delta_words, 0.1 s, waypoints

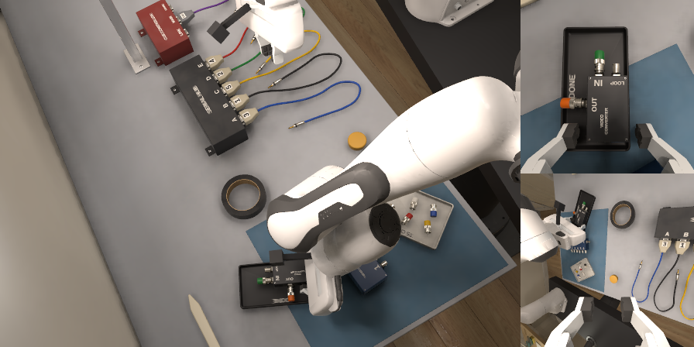R -74 774 594, 3 88 -48, -48 43 76, 30. L -40 1056 261, -51 86 -4, -6 1 100, 64. Camera 1096, -11 90 41, 99 12 0

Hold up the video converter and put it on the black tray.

R away 1 tipright 1 L right 9 up 28 away 1 tipaway 0
